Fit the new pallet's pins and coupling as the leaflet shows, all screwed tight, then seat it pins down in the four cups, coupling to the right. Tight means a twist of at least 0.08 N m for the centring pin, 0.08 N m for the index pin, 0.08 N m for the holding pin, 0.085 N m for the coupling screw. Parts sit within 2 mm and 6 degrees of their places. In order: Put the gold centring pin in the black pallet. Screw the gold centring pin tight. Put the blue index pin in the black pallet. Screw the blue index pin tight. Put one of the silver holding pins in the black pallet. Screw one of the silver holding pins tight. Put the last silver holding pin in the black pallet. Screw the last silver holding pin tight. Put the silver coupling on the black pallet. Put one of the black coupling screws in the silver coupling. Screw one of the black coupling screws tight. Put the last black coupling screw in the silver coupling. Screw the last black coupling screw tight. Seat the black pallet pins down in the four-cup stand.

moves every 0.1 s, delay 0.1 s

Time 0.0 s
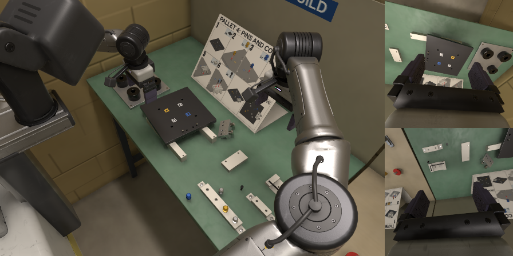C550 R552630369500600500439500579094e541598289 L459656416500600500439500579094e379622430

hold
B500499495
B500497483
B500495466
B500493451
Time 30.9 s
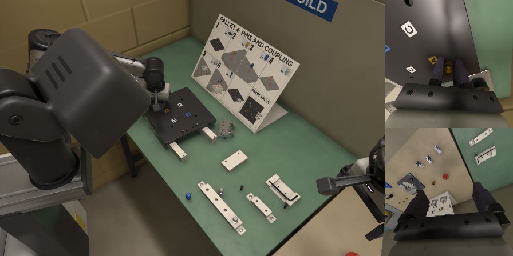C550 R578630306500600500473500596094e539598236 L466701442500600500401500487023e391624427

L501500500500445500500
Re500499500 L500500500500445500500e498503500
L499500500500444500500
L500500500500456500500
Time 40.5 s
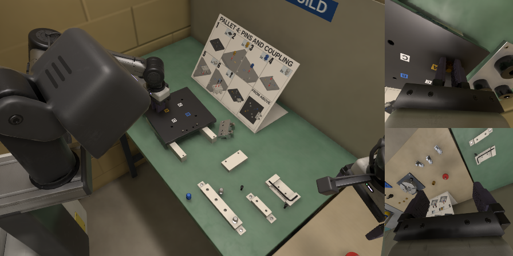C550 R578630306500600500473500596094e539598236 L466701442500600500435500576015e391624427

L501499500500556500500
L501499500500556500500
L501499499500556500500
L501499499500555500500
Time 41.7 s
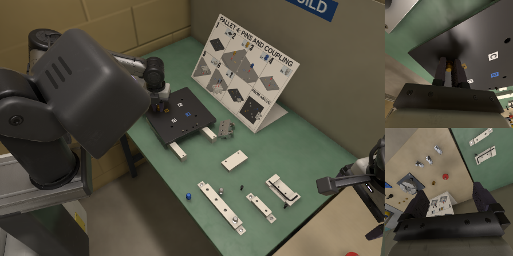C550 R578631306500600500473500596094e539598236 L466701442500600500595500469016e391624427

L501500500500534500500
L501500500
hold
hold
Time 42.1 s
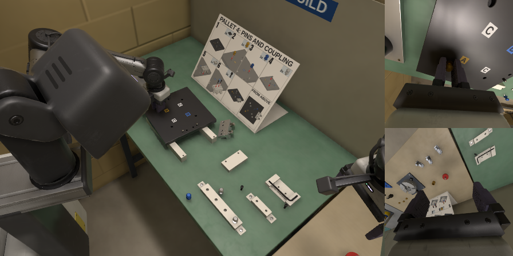C550 R578631306500600500473500596094e539598236 L466701442500600500575500434015e392624427

L500500500500501500510
L500500500500501500508
hold
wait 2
L500500500
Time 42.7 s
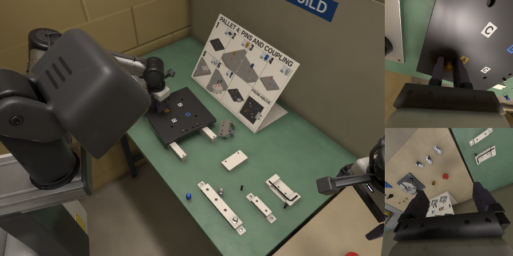C550 R578630306500600500473500596094e539598236 L466701442500600500575500434023e392624427

L501493499500497500508
L501480497500493500500
L504477486500486500500
L511485467500475500500
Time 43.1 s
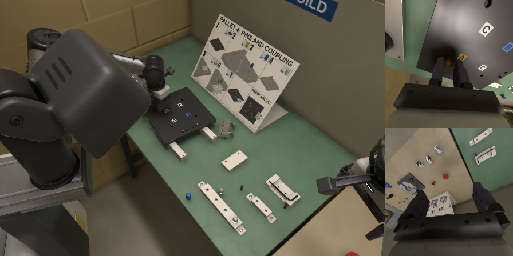C550 R579630306500600500473500596094e539598236 L466695441500600500580500440023e390623427

L516495452500469500500
L518499447500468500500
L517500448500468500500
L517500449500468500500
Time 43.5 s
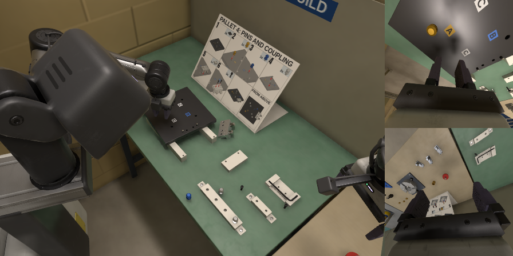C550 R579630306500600500473500596094e539598236 L472693423500600501597500474031e394624428

L517501448499468500500
L517501448499469500500
L517500448500469500500
L517500448500468500500e541516502
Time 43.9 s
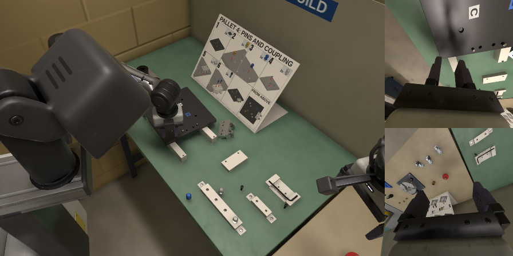C550 R578630306500600500473500596094e539598236 L481693398500600500596500527031e410632430

L517500448500468500500
L518500448500468500500
L517501448499468500500
L517502448499467500500
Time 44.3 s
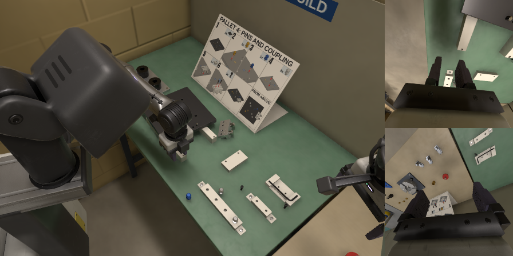C550 R578630306500600500473500596094e539598236 L488693378500600501577500563031e425638430

L515506453500468500500e550521485
L513511459500470500500e543519484
L510516469500474500500
L507521479500479500500
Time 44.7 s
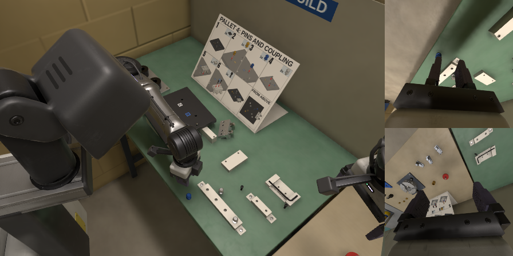C550 R579630306500600500473500596094e539599236 L495696358500600500540500592031e447648424

L504518488500486500500
L501508495
hold
hold
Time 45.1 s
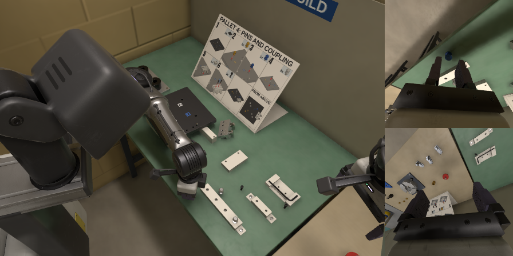C550 R578630306500600500473500596094e539598236 L497702352500600500519500598031e452654420

L500500500
hold
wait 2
L499509500
L499518500
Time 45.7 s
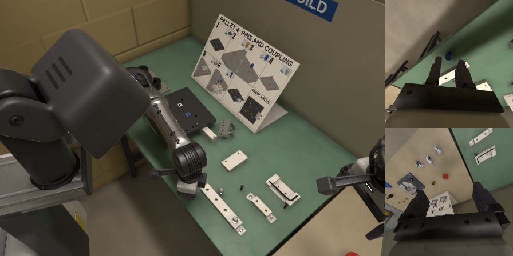C550 R578630306500600500473500596094e539598236 L497702352500600500520500598031e452654420

L499521500
L499518500
L499511500
hold
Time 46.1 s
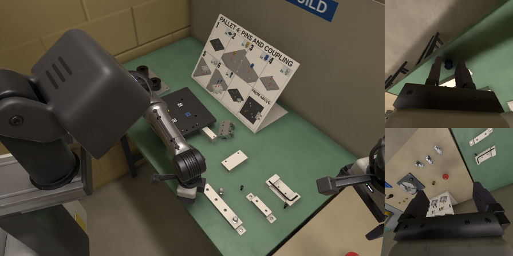C550 R578630306500600500473500596094e539598236 L496710352499600500520500598031e451657419

hold
L500500500500500500469
hold
hold
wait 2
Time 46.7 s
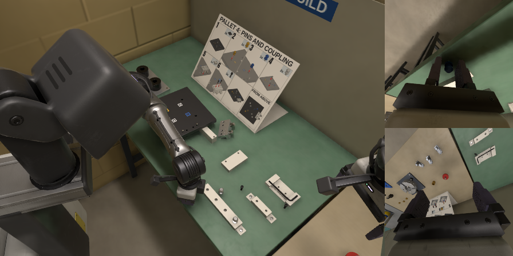C550 R578630306500600500473500596094e539598236 L496711352500600500520500598031e451658419

hold
hold
hold
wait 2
L500486500500494500500
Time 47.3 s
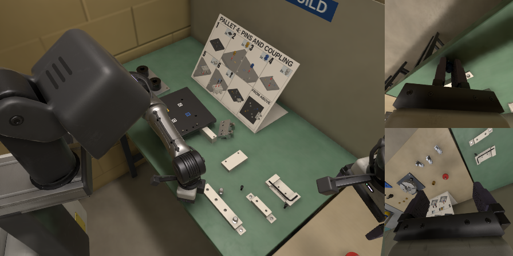C550 R578630306500600500473500596094e539598236 L496711352500600500520500598015e451658419

L500470500500486500500
L501459503500473499500
L501456508500462500500
L502467523500457500500e486479512
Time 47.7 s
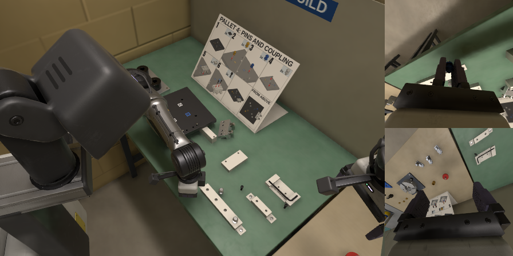C550 R579630306500600500473500596094e539598236 L496698353500600500490500600015e451652421

L503482540500455500500e471482515
L504493551500455500500e462484516
L504499553500457500500
L505500553500458500500
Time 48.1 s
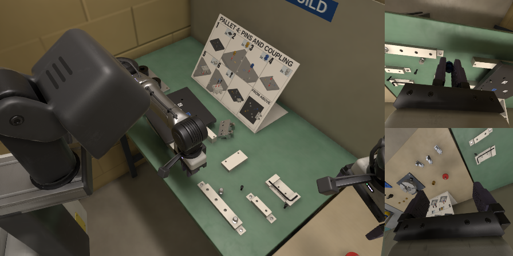C550 R578630306500600500473500596094e539598236 L497691367500600500437500577015e441646426

L505500553500458500500
L505500554500458500500
L505500554501458499500
L505500554501458500500
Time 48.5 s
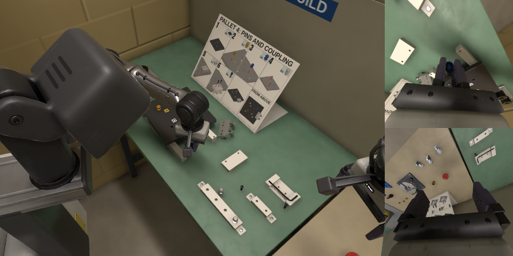C550 R578630306500600500473500596094e539598236 L499691390500600499403500524015e427641429

L505500554500457500500
L505501553500457500500
L505502552501457500500
L505504544501461500500
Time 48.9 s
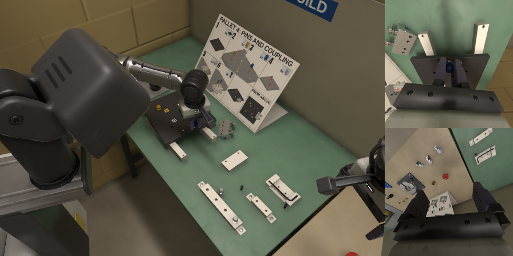C550 R578630306500600500473500596094e539598236 L501691414500600499408499461015e421639430

L504507535501468500500
L502511526501476500500
L502513519501482500500e502500500
L501508510500490499500
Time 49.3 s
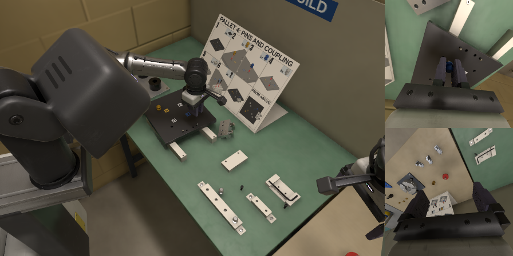C550 R578630306500600500473500596094e539598236 L502694430500600500438500421015e421639430

L501502503500497499500
hold
hold
hold
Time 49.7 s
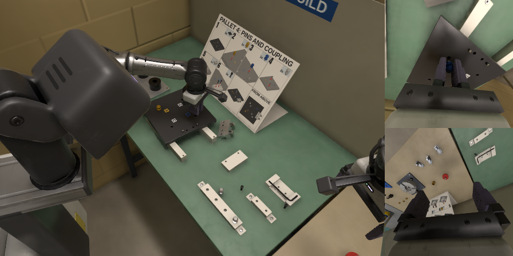C550 R578630306500600500473500596094e539599236 L502696433500600500446500416015e421639430

hold
hold
L500505500
L500510500
L500510500
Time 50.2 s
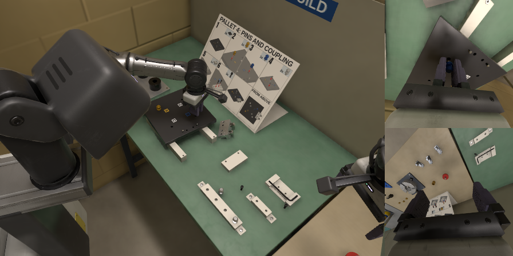C550 R578630306500600500473500596094e539599236 L502698433500600500445500416015e421639430

L499507500
L499505500
L500505500
hold
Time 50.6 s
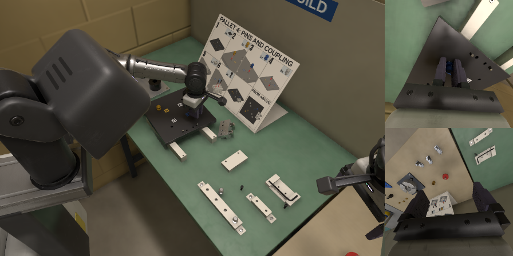C550 R578630306500600500473500596094e539599236 L502700433500600500445500416015e421640430

hold
hold
L501500499500523500500
L501500499500546500500
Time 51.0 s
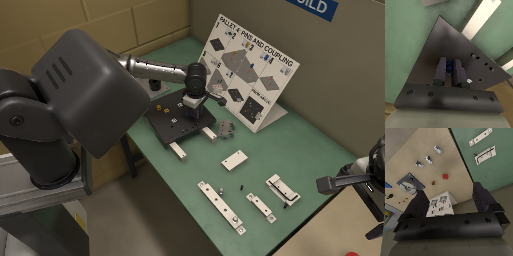C550 R578630306500600500473500596094e539599236 L502701433500600500442500418015e422640430

L501500499500555500500
L501500499500557500500
L500500498500557500500
L500500498500556500500
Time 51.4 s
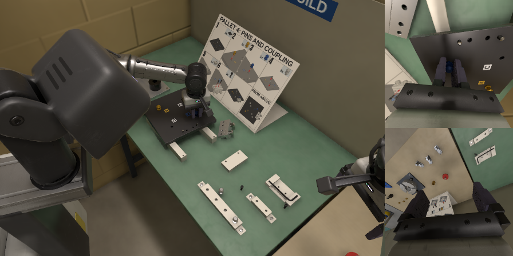C550 R578630306500600500473500596094e539599236 L502701433500600500401500486015e422640430

L500500498500556500500e501498500
L500500498500557500500
L500500498500557500500
L500500499500556500500
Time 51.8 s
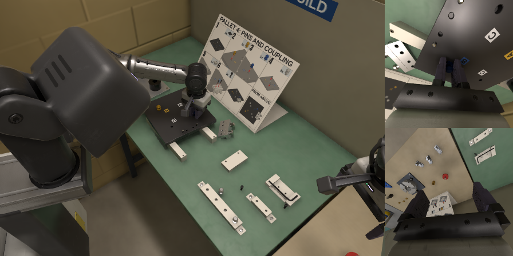C550 R579630306500600500473500596094e539598236 L502701433500600500430500572015e422640430

L500500499500556500500
L499500499500556500500e501496501
L499500499500556500500
L499500499500556500500
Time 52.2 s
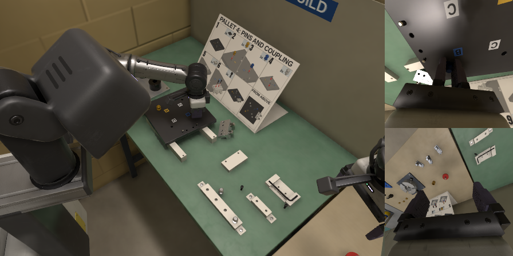C550 R579631306500600500473500596094e539599236 L503701433500600500507500600015e422639430

L499500499500555500500
L499500499500555500500
L499500500500556500500
L499500500500556500500
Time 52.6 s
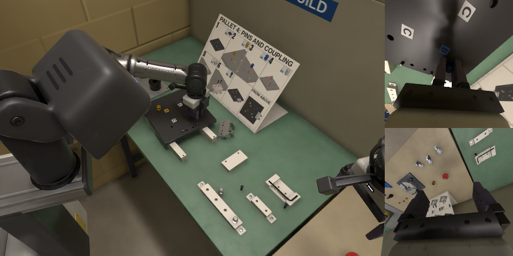C550 R579630306500600500473500596094e539599236 L502701433500600500579500562015e422639430

L499500500500555500500
L500500500500555500500
L500500500500556500500e501497500
L500500500500556500500
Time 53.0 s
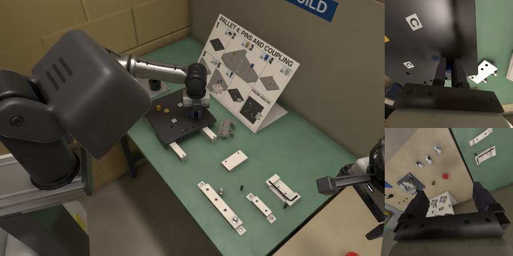C550 R578630306500600500473500596094e539598236 L502701433500600500599500483015e422639430

L500500500500555500500
L500500500500555500500
L500500500500556500500
L500500500500552500500
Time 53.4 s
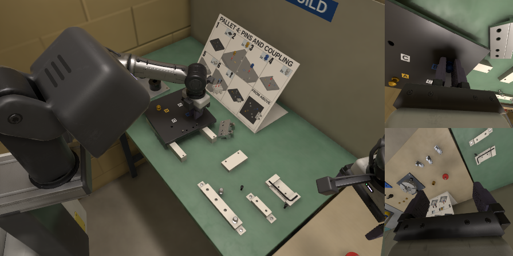C550 R578631306500600500473500596094e539598236 L502701433500600500563500422015e422639430

L501500500500533500500
L501500500500512500500
hold
hold
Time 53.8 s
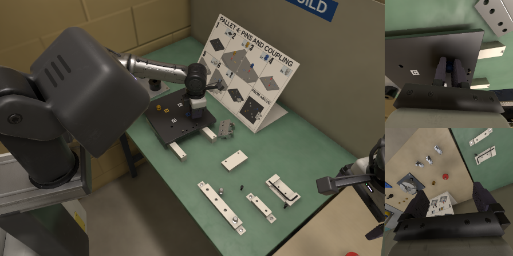C550 R578631306500600500473500596094e539598236 L502701433500600500527500404015e422639430

L501500500500500500510
L501500500500500500508
hold
hold
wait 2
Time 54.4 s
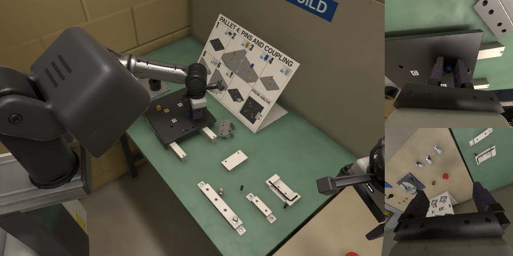C550 R579630306500600500473500596094e539598236 L502701433500600500527500404024e422639430

L499500500500496500500
L500500500500477500500
L500500500500456500500e501496501
L500500500500446500500
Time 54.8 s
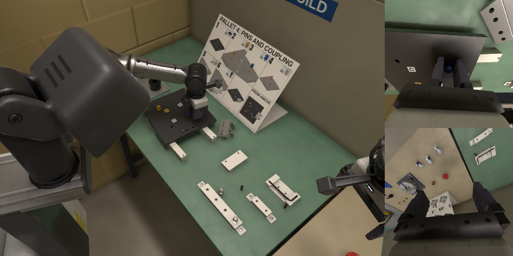C550 R579631306500600500473500596094e539598236 L502701433500600500558500418023e422638430

L500499500500444500500
L500501499500445500500
L500501499500445500500
L500500500500444500500
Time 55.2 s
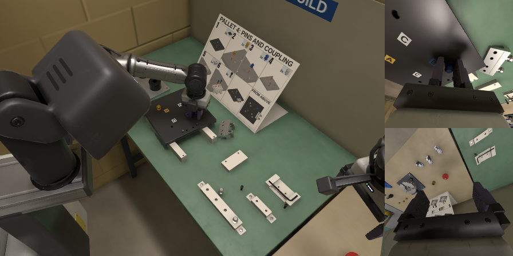C550 R578630306500600500473500596094e539599236 L502701433500600500599500487023e422639430

L500500501500444500500
L500500500500444500500
L500500500500444500500
L500500500500445501500
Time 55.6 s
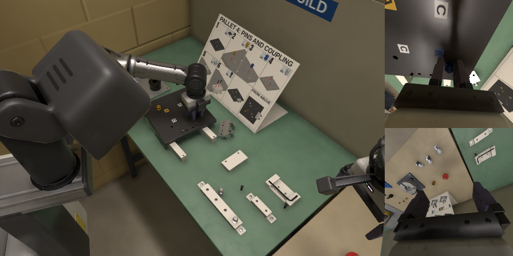C550 R578630306500600500473500596094e539599236 L502701433500600500576500566023e422640430

L500500500500444501500
L500500500500444500500e501498500
L500500500500444500500
L500500500500445500500
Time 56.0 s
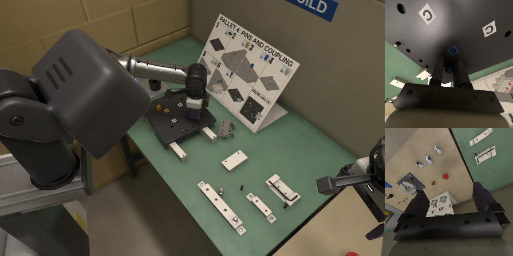C550 R578630306500600500473500596094e539599236 L502701433500600500513500599023e422640430

L500500499500445500500
L500500499500445500500
L500500500500444500500
L500500500500444500500
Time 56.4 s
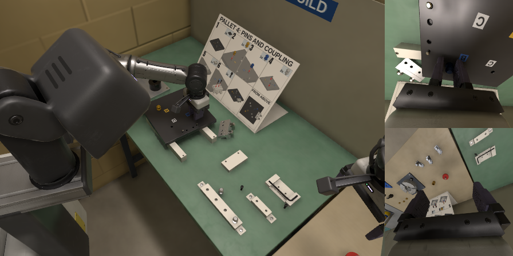C550 R578630306500600500473500596094e539598236 L502701433500600500428500569023e422640430

L500500500500444500500e499499500
L500500500500444500500
L500500500500444500500
L500500500500445500500
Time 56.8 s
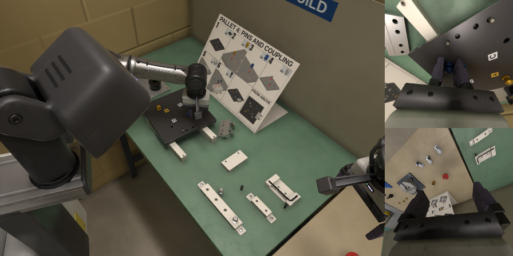C550 R578630306500600500473500596094e539598236 L502701433500600500400500502023e422640430

L500500500500445500500
L500500500500444500500e501497501
L501500500500448500500
L500499500500468500500
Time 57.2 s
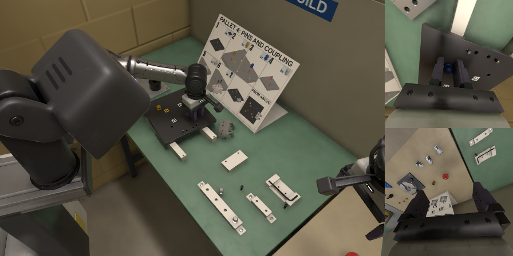C550 R579631306500600500473500596094e539599236 L502701433500600500430500428023e422640430

L500500500500488500500
L500500500
L500500500500500500477
hold
hold
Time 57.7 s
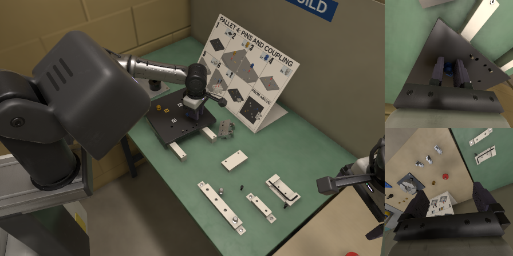C550 R578630306500600500473500596094e539599236 L502701433500600500446500416023e422640430

hold
hold
hold
L500500499500504500500
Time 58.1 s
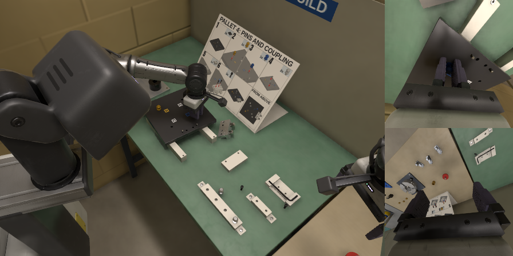C550 R579630306500600500473500596094e539599236 L502701433500600500446500416016e422640430

L500500499500523500500
L500500499500544500500
L500500500500554500500
L500500500500556500500
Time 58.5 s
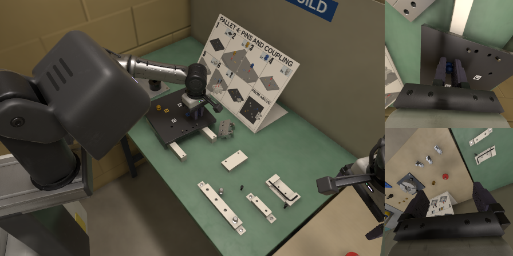C550 R578630306500600500473500596094e539599236 L502701433500600500410500456015e422640430

L500500500500556500500
L500500500500556500500
L501500500500555500500
L501500500500555500500
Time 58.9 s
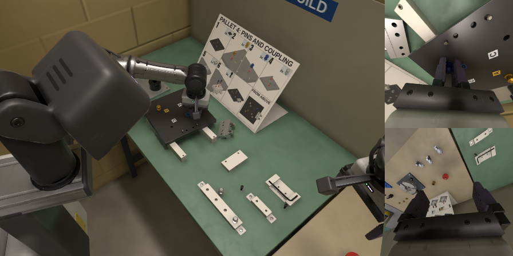C550 R578631306500600500473500596094e539599236 L502701433500600500407500538015e422641430

L501500500500556500500e501497500
L501500500500556500500
L502500500500555500500
L502500499500555500500
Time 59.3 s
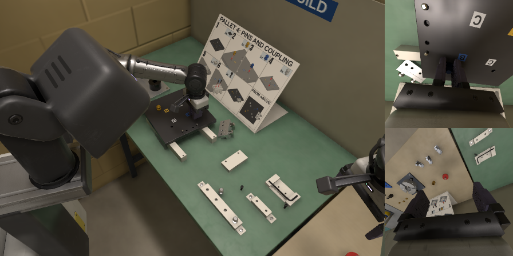C550 R578631306500600500473500596094e539598236 L502701433500600500465500594015e422640430

L502500499500556500500
L502500499500556500500
L502500499500556500500
L502500498500556500500e502498500
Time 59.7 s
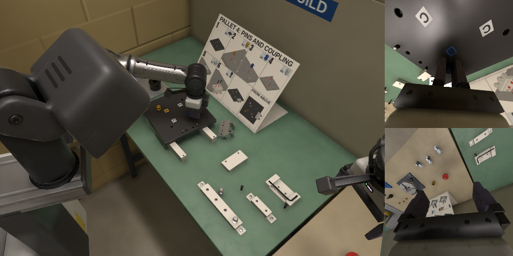C550 R578631306500600500473500596094e539598236 L502701433500600500537500593015e422640430

L502500498499556500500
L502500498499556500500
L502500498500556500500
L501500498500556500500
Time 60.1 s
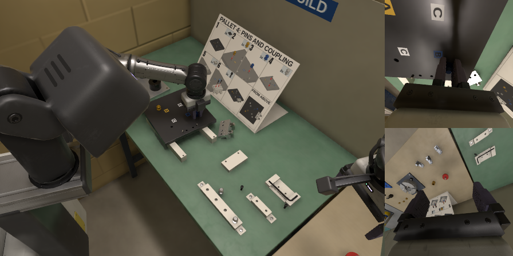C550 R578631306500600500473500596094e539598236 L502701433500600500594500535015e422639430

L501500498499556500500
L501500498499555500500e501495501
L501500498500555500500
L500500498500556500500
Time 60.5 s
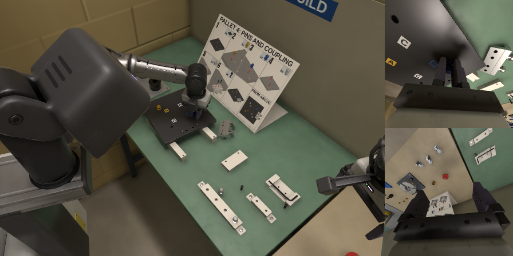C550 R578631306500600500473500596094e539599236 L502701433500600501584500445015e422638430

L500500498500556500500
L500500498500552500500
L500500498500533500500
hold
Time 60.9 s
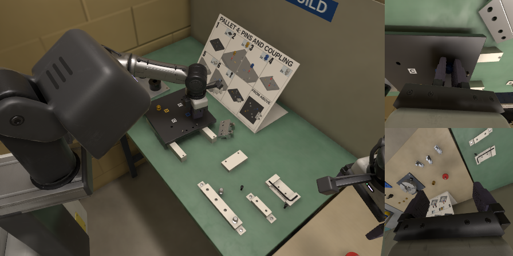C550 R579630306500600500473500596094e539599236 L503701433500600500529500404015e422639430

L500500498500502500500
hold
hold
L500500499500500500500
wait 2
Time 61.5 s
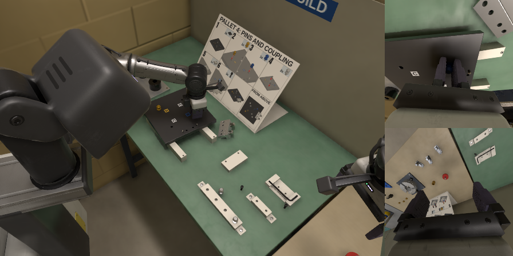C550 R578630306500600500473500596094e539599236 L503701433500600500527500404015e422639430

hold
L500500500500500500500
hold
hold
hold
L500500500500500500510
L500500500500500500508
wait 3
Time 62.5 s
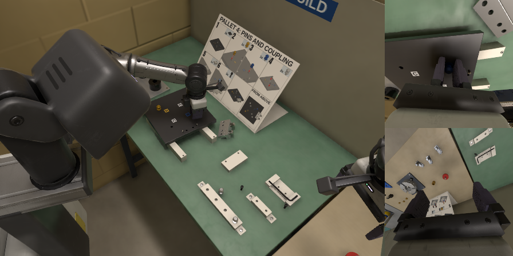C550 R578630306500600500473500596094e539599236 L503701433500600500526500404024e422639430

L500500499500484500500
L499500499500462500500
L499500500500449500500
L499500500500445500500
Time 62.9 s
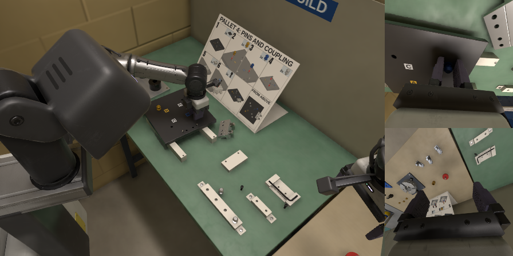C550 R578630306500600500473500596094e539599236 L502701433500600500567500426023e422639430

L500500500500444500500
L500500500500444500500
L500500500500444500500
L500500500500445500500e501499500
